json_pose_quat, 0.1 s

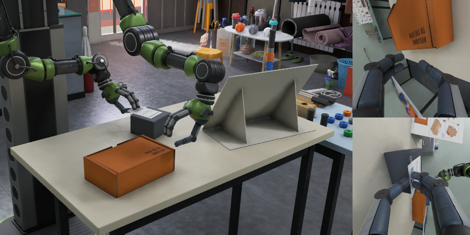R 265 241 880, 89 29 -34, 32 11 94, 0, tips 0 -7 145, 12 8 147, -12 8 147. L 662 118 937, -8 -80 -60, 28 56 -78, 30, tips 0 24 145, 12 -23 147, -12 -23 147. Base. Camera 1690 -741 1555, -71 60 -38, 63 77 3
{"right": {"position": [0.265, 0.241, 0.880], "rotation": [0.337, 0.479, 0.663, 0.465], "gripper": 0.000, "thumb": [0.000, -0.007, 0.145], "index": [0.012, 0.008, 0.147], "middle": [-0.012, 0.008, 0.147]}, "left": {"position": [0.662, 0.118, 0.937], "rotation": [0.029, 0.143, 0.882, -0.448], "gripper": 0.030, "thumb": [0.000, 0.024, 0.145], "index": [0.012, -0.023, 0.147], "middle": [-0.012, -0.023, 0.147]}, "base": [0.000, 0.000, 0.000]}

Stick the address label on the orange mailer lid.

{"right": {"position": [0.260, 0.239, 0.896], "thumb": [0.000, 0.014, 0.132], "index": [0.012, -0.009, 0.138], "middle": [-0.012, -0.010, 0.138]}, "left": {"thumb": [0.000, 0.025, 0.145]}}
